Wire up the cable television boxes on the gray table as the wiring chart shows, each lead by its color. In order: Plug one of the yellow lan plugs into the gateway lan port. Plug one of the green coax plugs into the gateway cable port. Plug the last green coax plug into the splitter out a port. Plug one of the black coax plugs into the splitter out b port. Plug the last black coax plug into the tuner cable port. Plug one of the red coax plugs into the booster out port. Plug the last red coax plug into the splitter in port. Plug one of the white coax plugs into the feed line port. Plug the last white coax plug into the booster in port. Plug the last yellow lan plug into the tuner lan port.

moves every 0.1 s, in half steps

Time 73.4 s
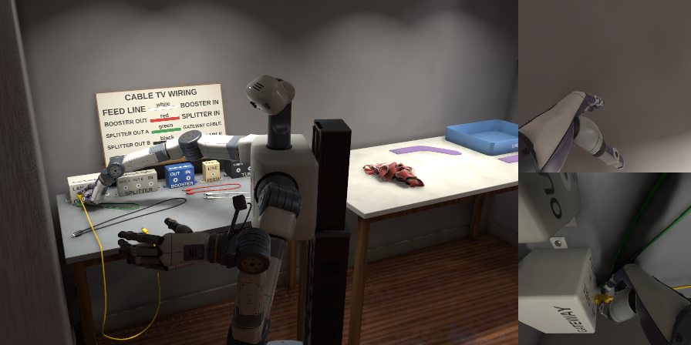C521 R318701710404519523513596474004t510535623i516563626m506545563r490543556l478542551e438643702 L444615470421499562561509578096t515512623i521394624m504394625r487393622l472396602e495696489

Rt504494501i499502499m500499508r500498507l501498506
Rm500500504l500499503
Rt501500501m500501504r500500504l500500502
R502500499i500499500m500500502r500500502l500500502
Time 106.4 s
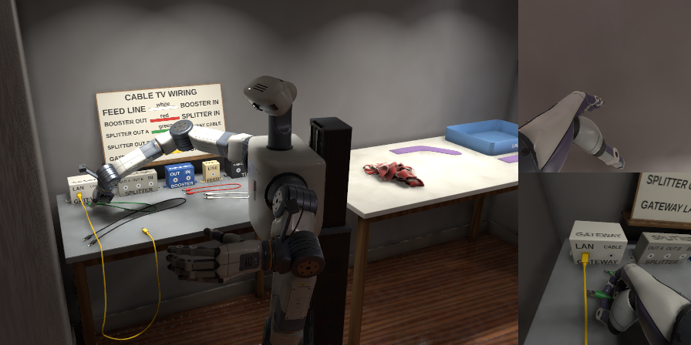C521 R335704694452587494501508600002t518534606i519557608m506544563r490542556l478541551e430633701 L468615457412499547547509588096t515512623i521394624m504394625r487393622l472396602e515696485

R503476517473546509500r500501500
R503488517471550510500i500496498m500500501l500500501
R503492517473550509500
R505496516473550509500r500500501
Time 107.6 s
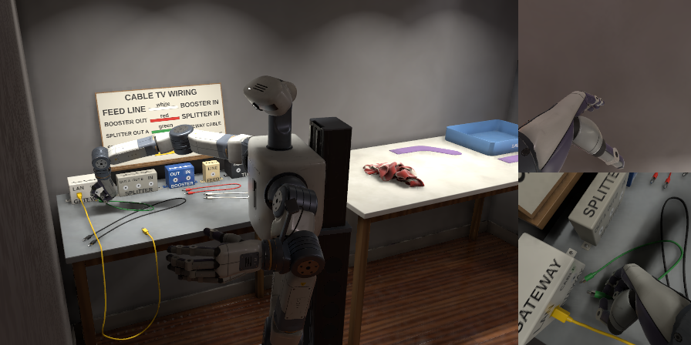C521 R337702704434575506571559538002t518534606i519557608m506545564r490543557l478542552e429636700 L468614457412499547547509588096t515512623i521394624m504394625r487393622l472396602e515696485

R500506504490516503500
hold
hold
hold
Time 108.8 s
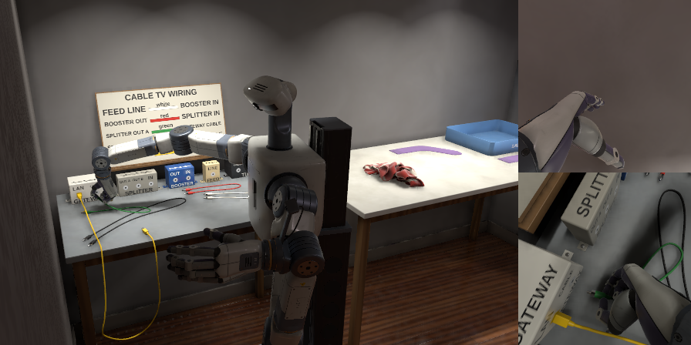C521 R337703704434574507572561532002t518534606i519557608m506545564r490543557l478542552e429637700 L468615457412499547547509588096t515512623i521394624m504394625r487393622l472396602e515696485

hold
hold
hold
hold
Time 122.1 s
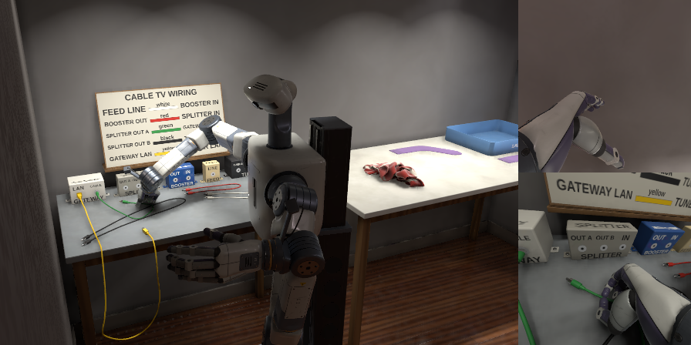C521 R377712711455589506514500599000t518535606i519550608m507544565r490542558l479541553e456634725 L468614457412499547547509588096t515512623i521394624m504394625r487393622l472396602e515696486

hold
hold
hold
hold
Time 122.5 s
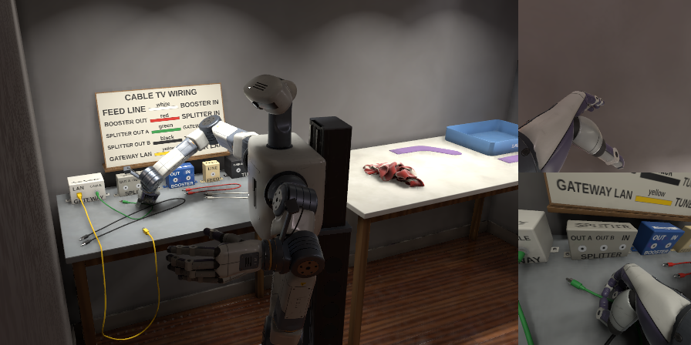C521 R377712711455589506514500599000t518535606i519550608m507544566r490542559l479541553e456634725 L468615457412499547547509588096t515512623i521394624m504394625r487393622l472396602e515696486

hold
hold
hold
hold
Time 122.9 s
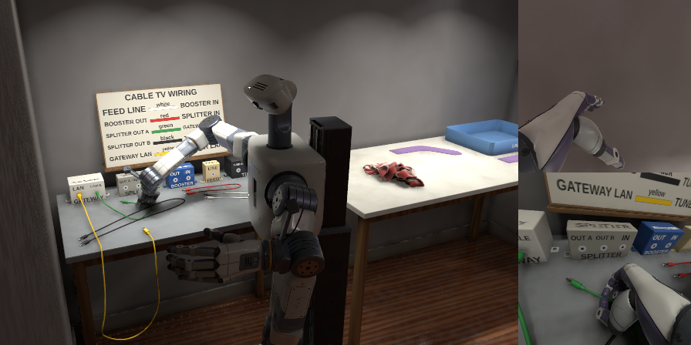C521 R377712711455589506514500599000t518535606i519550608m507544566r490542559l479541553e456634725 L468615457412499547547509588096t515512623i521394624m504394625r487393622l472396602e515696486

hold
hold
hold
hold
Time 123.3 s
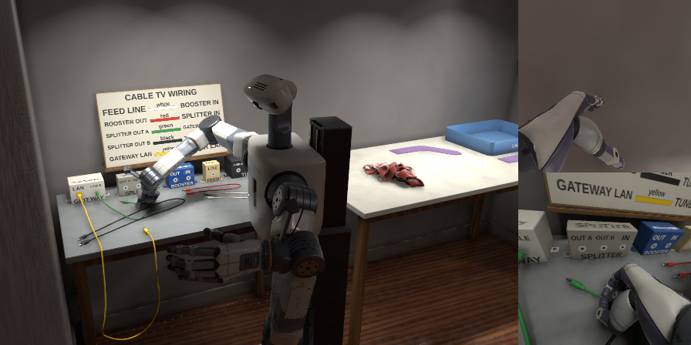C521 R377712711455589506514500599000t518535606i519550608m507544566r490542559l479541553e456634725 L468615457412499547547509588096t515512623i521394624m504394625r487393622l472396602e515696486

hold
hold
hold
hold
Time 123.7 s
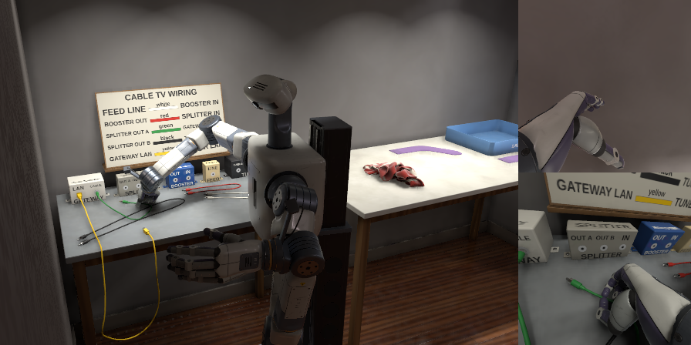C521 R377712711455589506514500599000t518535606i519550608m507544566r490542559l479541553e456634725 L468615457412499547547509588096t515512623i521394624m504394625r487393622l472396602e515696486

hold
hold
hold
hold
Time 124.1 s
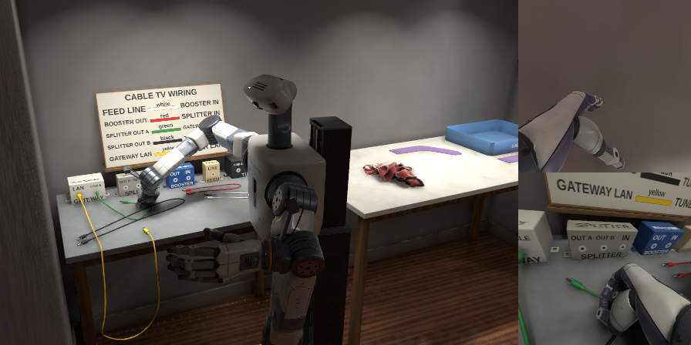C521 R377712711455589506514500599000t518535606i519550608m507544566r490542559l479541553e456634725 L468615457412499547547509588096t515512623i521394624m504394625r487393622l472396602e515696486

hold
hold
hold
hold
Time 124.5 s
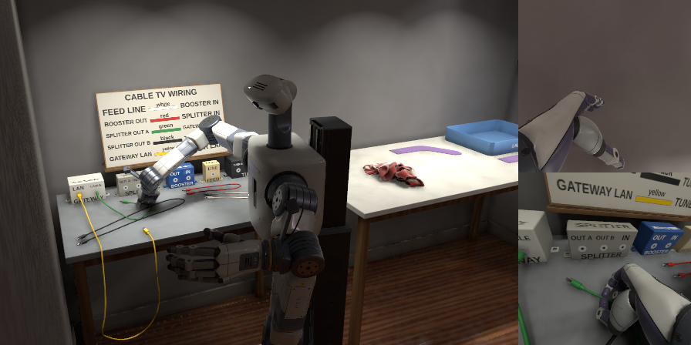C521 R377712711455589506514500599000t518535606i519550608m507544566r490542559l479541553e456634725 L468615457412499547547509588096t515512623i521394624m504394625r487393622l472396602e515696486

hold
hold
hold
hold
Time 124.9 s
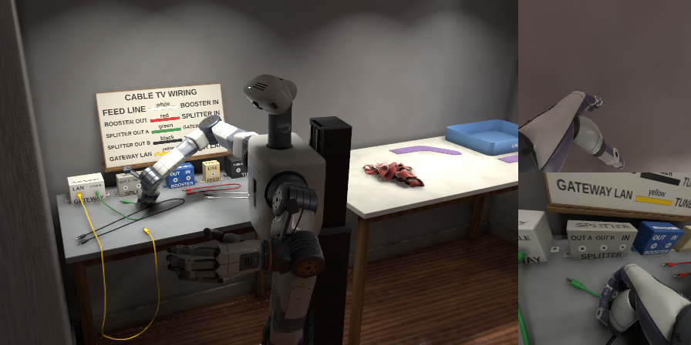C521 R377712711455589506514500599000t518535606i519550608m507544566r490542559l479541553e456634725 L468615457412499547547509588096t515512623i521394624m504394625r487393622l472396602e515696486

hold
hold
hold
hold
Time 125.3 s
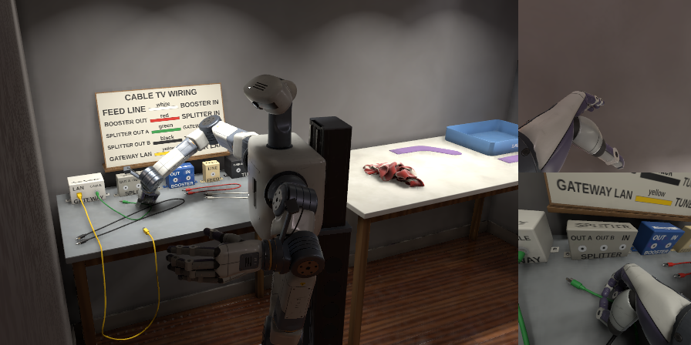C521 R377712711455589506514500599000t518535606i519550608m507544566r490542559l479541553e456634725 L468615457412499547547509588096t515512623i521394624m504394625r487393622l472396602e515696486

hold
hold
hold
hold
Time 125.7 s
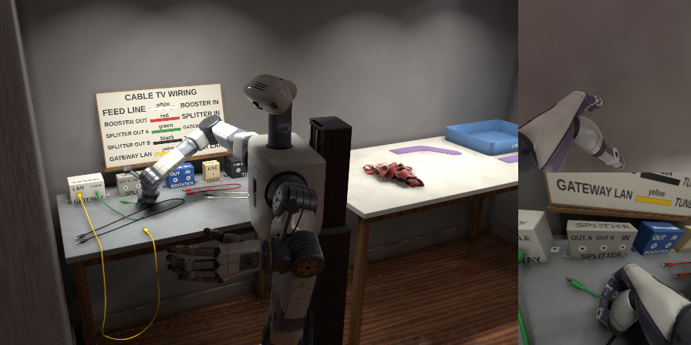C521 R377712711455589506514500599000t518535606i519550608m507544566r490542559l479541553e456634725 L468615457412499547547509588096t515512623i521394624m504394625r487393622l472396602e515696486

hold
hold
hold
hold
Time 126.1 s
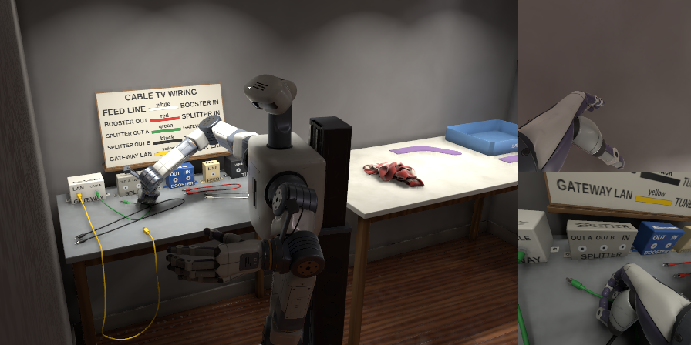C521 R377712711455589506514500599000t518535606i519550608m507544566r490542559l479541553e456634725 L468615457412499547547509588096t515512623i521394624m504394625r487393622l472396602e515696486

Rt500502499i500499498m500500502r500500501l501500501
Rt500497501i499508500m500500505r500498503l501499504
Rt499492500i498516500m500500504r500500504l500499504
Rt499491502i498516500r500500504
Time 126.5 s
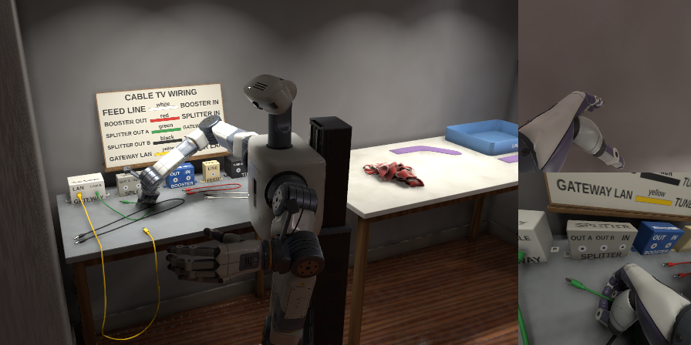C521 R377712711455589506514500599000t518534607i519554608m507544569r490541561l479540555e456634725 L468615457412499547547509588096t515512623i521394624m504394625r487393622l472396602e515696486

Rm499500502r500501503l500500502
Rt500497500m499500505r500500502l500500502
Rt500499499
Rr500499501
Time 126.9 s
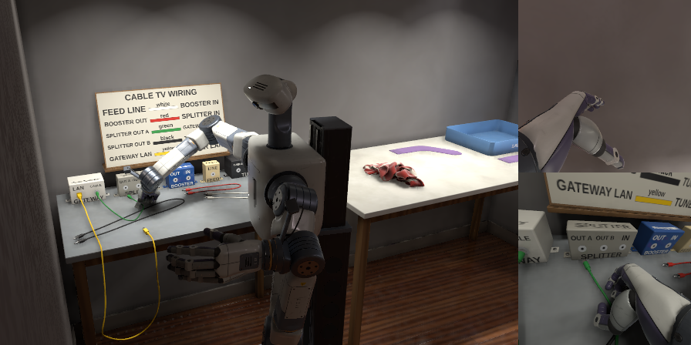C521 R377712711455589506514500599015t517526607i517568608m506544574r490541565l478540559e456634725 L468615457412499547547509588096t515512623i521394624m504394625r487393622l472396602e515696486

Rr500499501l500499501
R498500501
R488500503500504500500
R470500504500508500500r500500501l501500500e470492480 Le499500498
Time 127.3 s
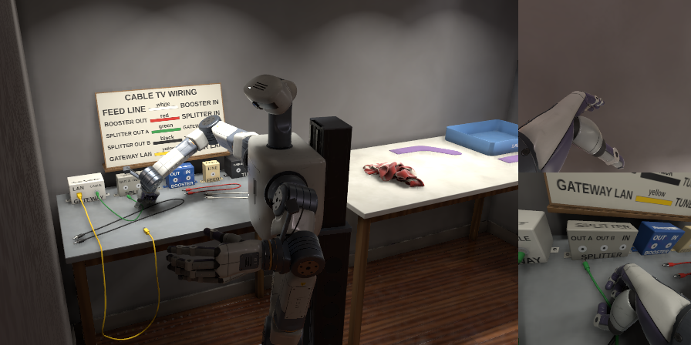C521 R376712712455589506515500599015t517526607i517568608m506544574r490540566l478539560e455634725 L469614457412499547547509588096t515512623i521394624m504394625r487393622l472396602e515696486

R450500506500514500500e453492467
R434498510500520500500e440494456
R440500509500518500500
R455500505500512500500
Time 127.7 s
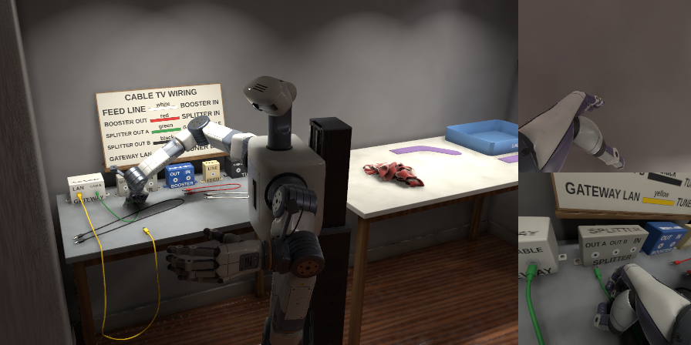C521 R364712713456589511526501597015t517526607i517568608m506544574r490540566l479539560e444633717 L468615457412499547546509588096t515512623i521394624m504394625r487393622l472396602e515696485

R475504505
R492508502
hold
hold
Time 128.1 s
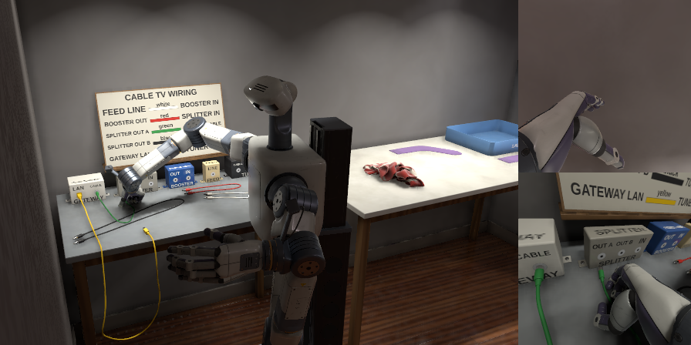C521 R361712714456589512528501596015t517526606i517568607m506544574r490540566l479539560e441633714 L469615457412499547547509588096t515512623i521394624m504394625r487393622l472396602e515696485

Rt500502500i500498500
Rt500505500i500495500
hold
Ri500495500
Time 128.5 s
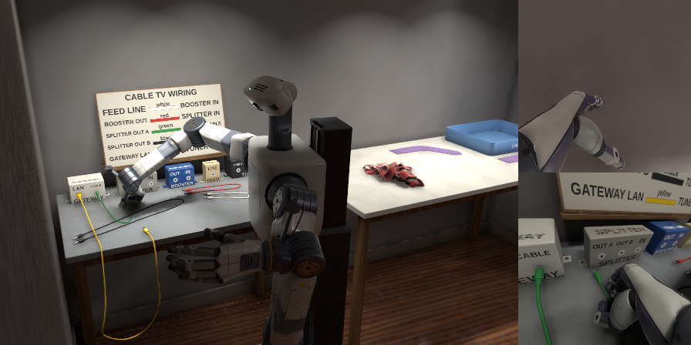C521 R361712714456589512528501596009t518530606i518565607m506544574r490540566l479539560e442633714 L469615457412499547547509588096t515512623i521394624m504394625r487393622l472396602e515696485

Ri501496500
Ri501496500
Rt500497500i501496500
Ri500496501
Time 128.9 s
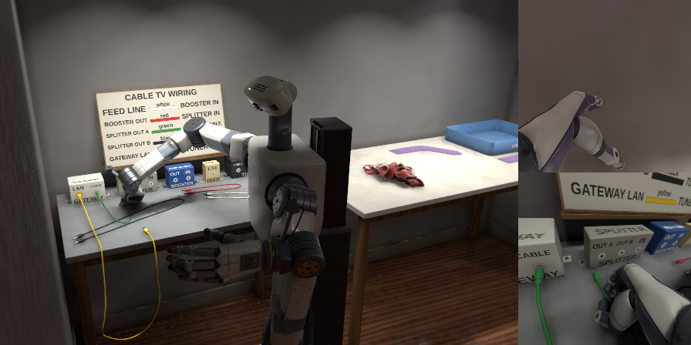C521 R361712714456589512528501596007t518530606i519560607m506544575r490540566l479539560e441633714 L469615457412499547547509588096t515512623i521394624m504394625r487393622l472396602e515696485

Ri500496501
R500506500i500496501
R499506498500500500500i500495500
Ri500495500
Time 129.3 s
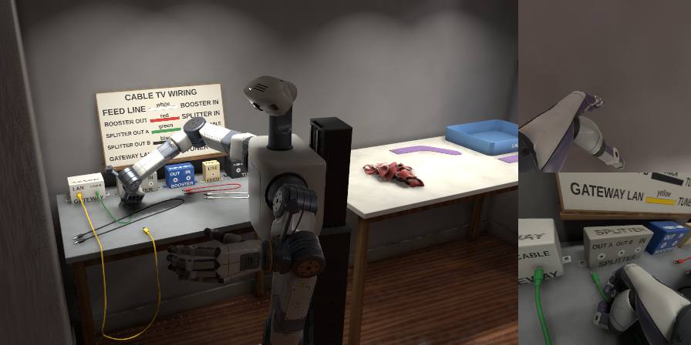C521 R361712714456589513528500596007t518528606i519557608m506544575r490540566l479539560e441633714 L469615457412499547547509588096t515512623i521394624m504394625r487393622l472396602e515696485

Ri500495500
hold
Ri501496500
Ri501496500
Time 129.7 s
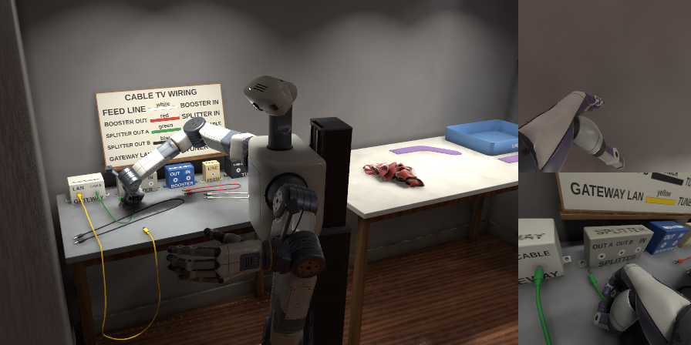C521 R361712714456589513528500596005t518528606i519552607m506544574r490540566l479539560e441633714 L469615457412499547547509588096t515512623i521394624m504394625r487393622l472396602e515696485

hold
Rt500500501i499500500
Rt500504500i500497498m500500498r500500498l500500499
Rt500508498i501494496m501500497r500500497l500500497
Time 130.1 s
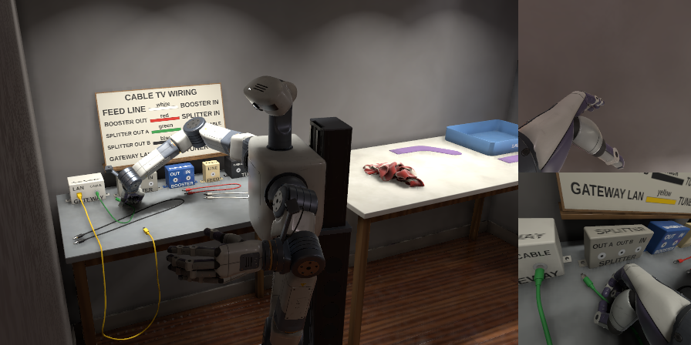C521 R361712714456589512528501596001t518530605i519549607m506544574r490540565l479539559e441633714 L469615457412499547546509588096t515512623i521394624m504394625r487393622l472396602e515696485

Rt500509497i501492495
Rt500508497i501492495m500500497r500500497
Rt500507498i501491495m500500497r500500497l501501498
Rt500507497i501491494m500500497l501501498
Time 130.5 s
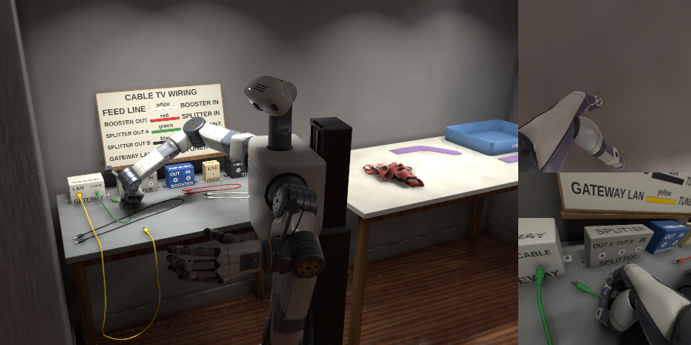C521 R361712714456589512528501596000t518535606i521549607m506544570r490540562l479540556e441633714 L469615457412499547547509588096t515512623i521394624m504394625r487393622l472396602e515696485

Rm500500497r500500497l501501498
Rm500500497l500500498
Rm500500497r500501497l500500498
Rm500500497l500500498
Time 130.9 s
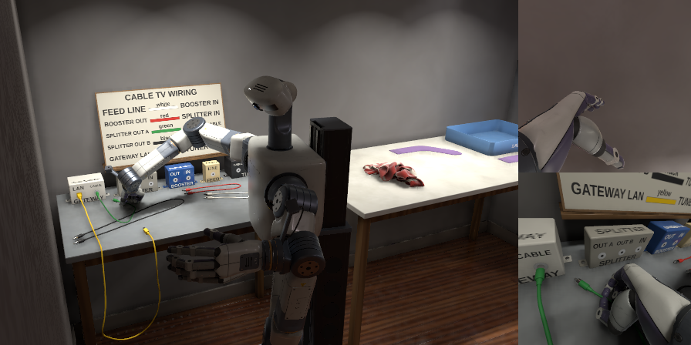C521 R361712714456589512528501596000t518535606i519549607m507544566r490541559l479540553e441633714 L469615457412499547547509588096t515512623i521394624m504394625r487393622l472396602e515696485

Rm500500497r500501498l500501498
Rr500501498
Rm500501498
Rr499501499l500501499
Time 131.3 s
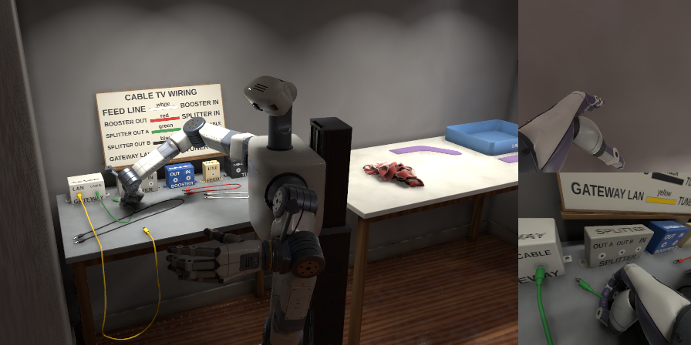C521 R361712714456589512528501596000t518535606i519549607m507544563r490542557l478541552e441633714 L469615457412499547547509588096t515512623i521394624m504394625r487393622l472396602e515696485

Rr499501499
R504504502
R513500499
R526496497
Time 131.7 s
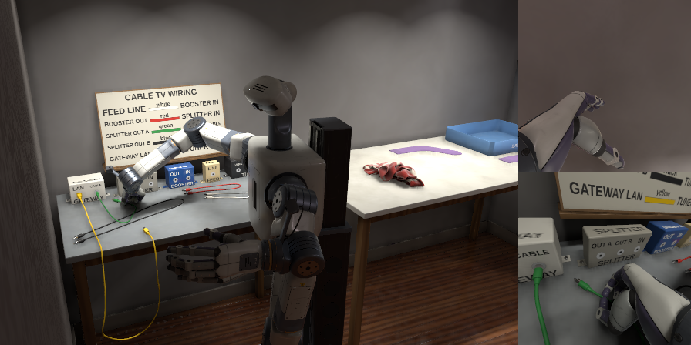C521 R363712714456589512528500596000t518535606i519549607m507545563r490543556l478542551e442633715 L468615457412499547547509588096t515512623i521394624m504394625r487393622l472396602e515696485

R542494492
R550494490t501506497i502492495
R551496489t500503499i501494497
R543500491
